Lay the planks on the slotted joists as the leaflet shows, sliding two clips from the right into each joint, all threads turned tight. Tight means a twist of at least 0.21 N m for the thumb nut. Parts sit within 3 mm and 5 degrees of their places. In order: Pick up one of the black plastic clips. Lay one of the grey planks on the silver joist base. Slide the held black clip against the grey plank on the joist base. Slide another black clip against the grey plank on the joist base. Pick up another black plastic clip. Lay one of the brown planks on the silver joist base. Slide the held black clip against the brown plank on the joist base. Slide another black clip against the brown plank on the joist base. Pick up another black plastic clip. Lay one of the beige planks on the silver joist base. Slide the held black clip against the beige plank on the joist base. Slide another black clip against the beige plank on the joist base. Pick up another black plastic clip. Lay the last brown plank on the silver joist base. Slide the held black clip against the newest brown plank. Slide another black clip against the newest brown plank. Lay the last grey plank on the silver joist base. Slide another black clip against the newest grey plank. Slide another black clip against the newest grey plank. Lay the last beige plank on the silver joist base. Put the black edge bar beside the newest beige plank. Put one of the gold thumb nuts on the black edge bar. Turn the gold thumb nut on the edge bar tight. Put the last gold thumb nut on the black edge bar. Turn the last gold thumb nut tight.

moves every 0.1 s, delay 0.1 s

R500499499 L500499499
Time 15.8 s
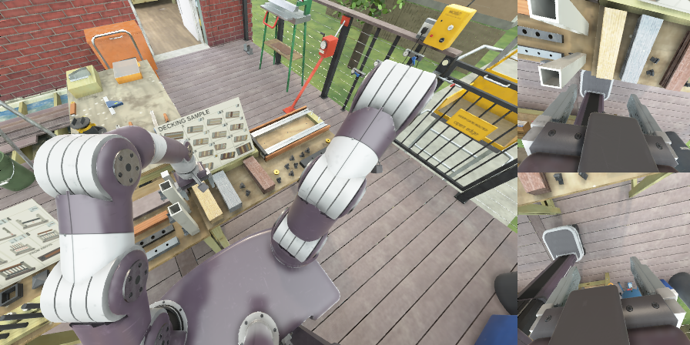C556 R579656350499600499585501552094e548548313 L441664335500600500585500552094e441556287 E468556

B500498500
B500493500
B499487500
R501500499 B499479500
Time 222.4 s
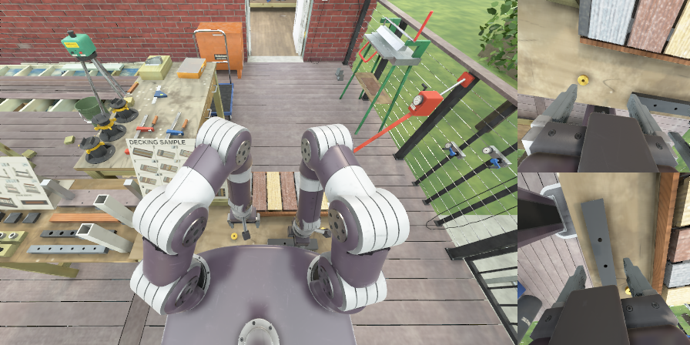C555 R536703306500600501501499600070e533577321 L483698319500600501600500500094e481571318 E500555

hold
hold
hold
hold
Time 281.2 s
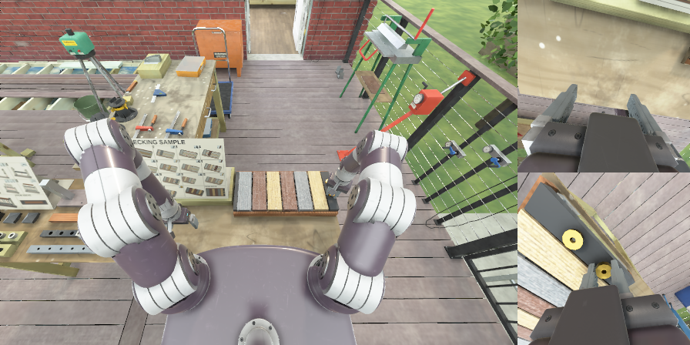C555 R587707358500600499575499433027e573590326 L420699317500600500600500500094e421571313 E500555

R500499499501557501500
R500499499501557501500
R500499499501557501500
R500499499501557500500
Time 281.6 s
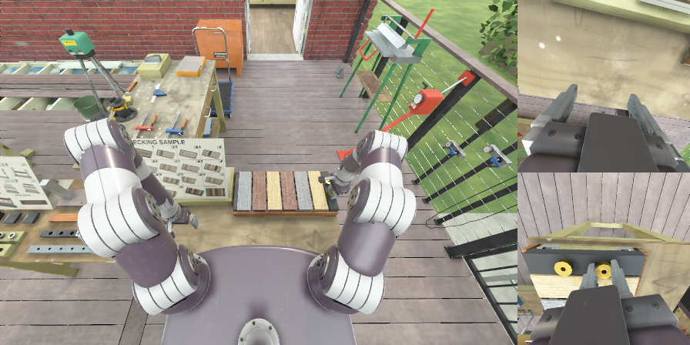C555 R587707358500600499513499401027e573590326 L420699316500600500600500500094e421571313 E500555

R500499499501557500500
R500498499501557500500
R500498498501558500500
R500498498501557500500
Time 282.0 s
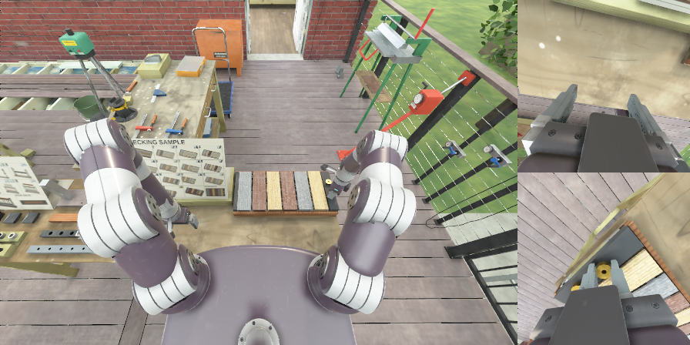C555 R587707358500600499429499430027e573590325 L420698316500600500600500500094e421571312 E500555

R500498498501557500500
R500497498500557500500
R500497498500554500500
R500497498500534500500
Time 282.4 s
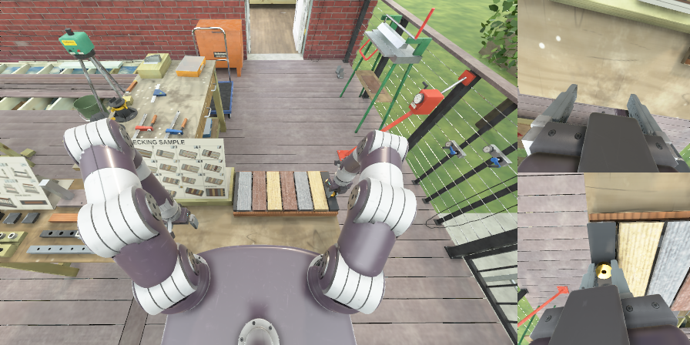C555 R587707358500600500400500503027e573590325 L420698316500600500600500500094e421571312 E500555

R500497498500514500500
hold
hold
R500497498500499500510
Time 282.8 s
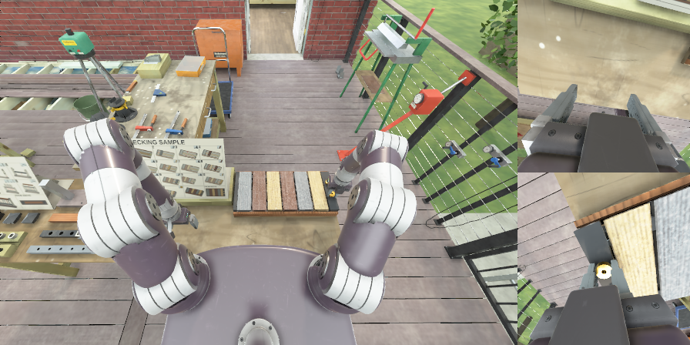C555 R587707358500600500401500515027e573590325 L420698316500600500600500500094e421571312 E500555

hold
hold
hold
R500500500500496500500
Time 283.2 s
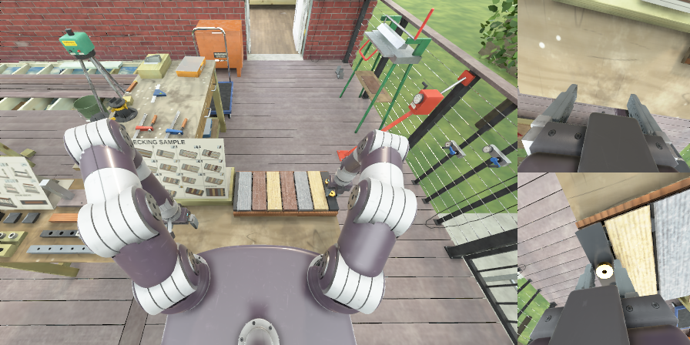C555 R587707358500600500401500515037e573589326 L420699317500600500600500500094e421571313 E500555

R500500500500478500500
R500499499500458500500
R500499499500448500500
R500499499500445500500
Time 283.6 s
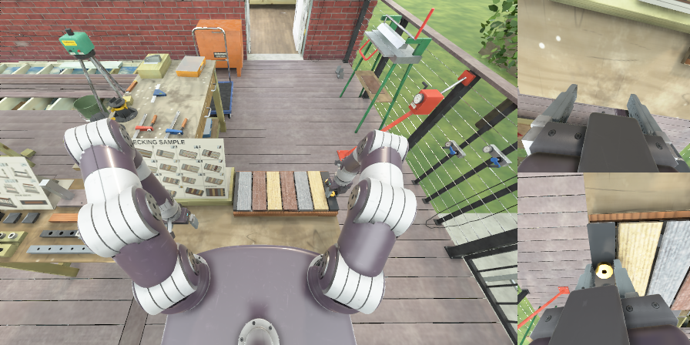C555 R587707358500600500406500466037e573590325 L420699317500600500600500500094e421571313 E500555

R500499499500445500500
R500499499500445500500
R500499499500445500500
R499499499500445500500
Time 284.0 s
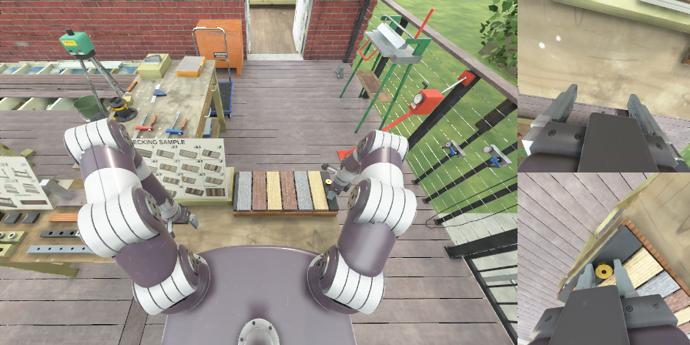C555 R587707358500600499449499414037e573590325 L420699317500600500600500500094e421571313 E500555

R499499499500446500500
R500499499500446500500
R500500499500445500500
R500500499500445500500
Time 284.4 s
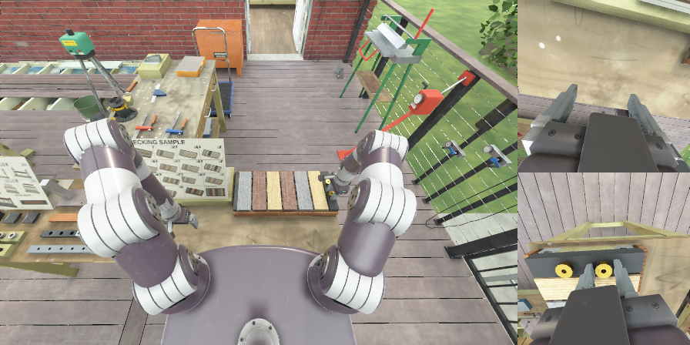C555 R587707358500600499534500406037e573590326 L420699317500600500600500500094e421571313 E500555

R500499499500445500500
R500499499500445500500
R500499499500445500500
R500499499500445499500
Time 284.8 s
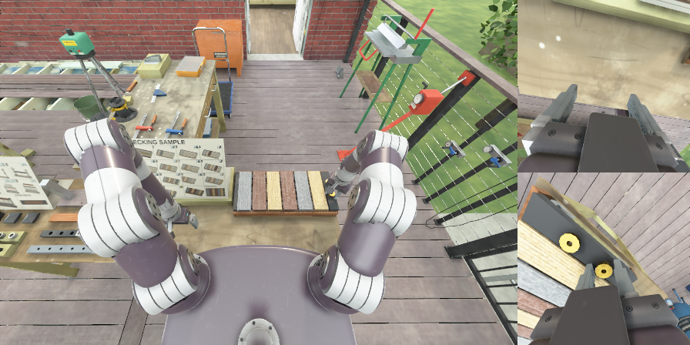C555 R587707358499600499591500458037e573590326 L420699317500600500600500500094e421571313 E500555

R500499499500445499500
R500499499500446500500
R500500499500446500500
R500500499500445500500
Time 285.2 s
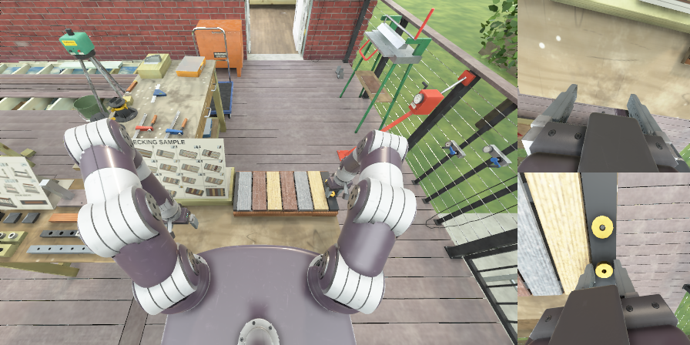C555 R587707358500600500594500534037e573590326 L420699317500600500600500500094e421571313 E500555

R500499499500445500500
R500499499500445500500
R500499499500445499500
R500499499500445499500
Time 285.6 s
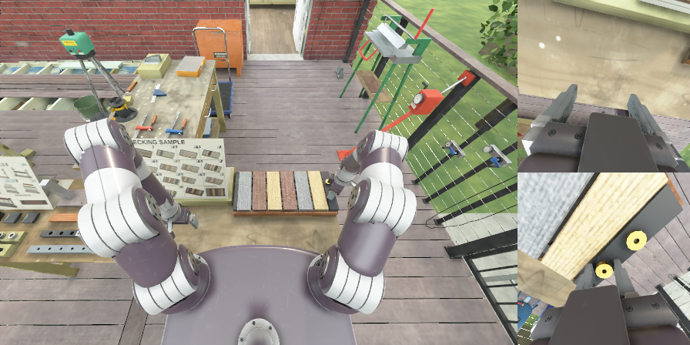C555 R587707358500600499542501591037e573590326 L420699317500600500600500500094e421571313 E500555

R500499499500446500500
R500499499500446500500
R500499499500445500500
R500499499500448500500
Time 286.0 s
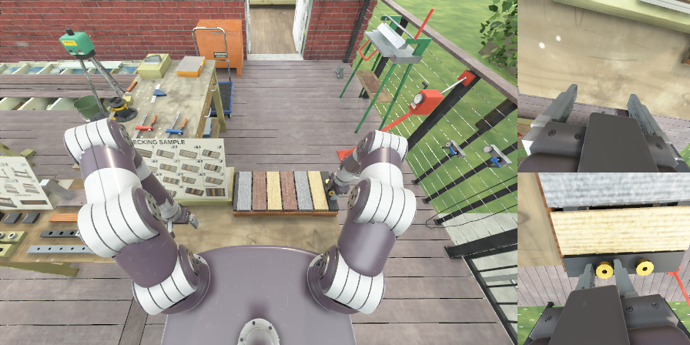C555 R587707358500600499466501594037e573590326 L420699317500600500600500500094e421571313 E500555

R500499499500467500500
R500499499501487500500
hold
R500500499500501500463
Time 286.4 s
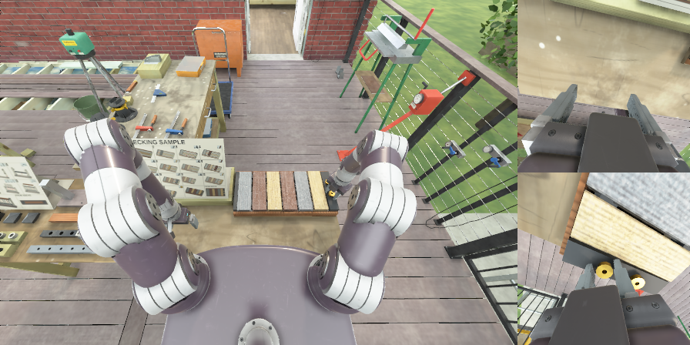C555 R587707358500600500440500580037e573590325 L420699317500600500600500500094e421571313 E500555

hold
R500499500500500500500
R500499499
R500499499500504500500
